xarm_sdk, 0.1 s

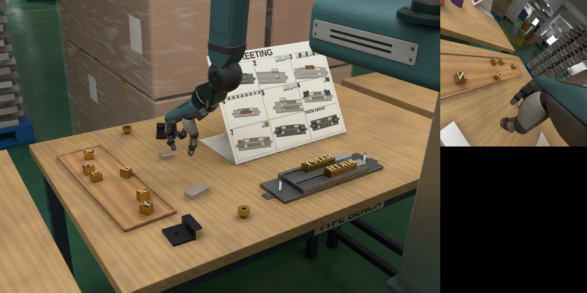R 531 204 938, 4 -4 -100, 90 44 2, 21, tips 15 22 125, 15 72 126, 7 43 74. Base. Camera -409 705 1450, 76 -49 -43, -54 -84 1
arm.set_servo_cartesian([531.3, 203.9, 938.0, 178.9, 3.3, 116.3])
arm.set_gripper_position(183)
arm.move_thumb(15.0, 22.0, 124.6)
arm.move_index(15.2, 71.9, 126.1)
arm.move_middle(6.6, 43.4, 74.0)
base.move(0.0, 0.0, 0.0)

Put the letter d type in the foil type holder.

arm.set_servo_cartesian([564.5, 258.2, 937.9, 178.9, 0.3, 115.8])
arm.set_gripper_position(186)
arm.move_thumb(15.0, 22.4, 124.6)
arm.move_index(15.2, 72.0, 126.0)
arm.move_middle(6.5, 43.6, 73.6)
base.move(-0.1, 0.0, 0.0)
